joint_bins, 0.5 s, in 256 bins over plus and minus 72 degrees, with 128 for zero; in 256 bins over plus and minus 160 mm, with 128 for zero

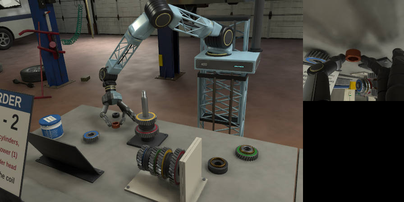R joints 22 64 -38 95 -94 -68 -57, 646 -420 965, 44 36 -82, -64 77 -1, 39, tips 0 -34 175, 30 111 168, 0 29 178, -30 113 166. Torso joints 694. Base. Camera 1664 372 1628, -81 -44 -40, -45 89 -7

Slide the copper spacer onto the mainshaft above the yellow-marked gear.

118 110 122 137 117 125 135 42 128 128 128 128 123 131 128 128 128 128 119 133 128 128 128 128
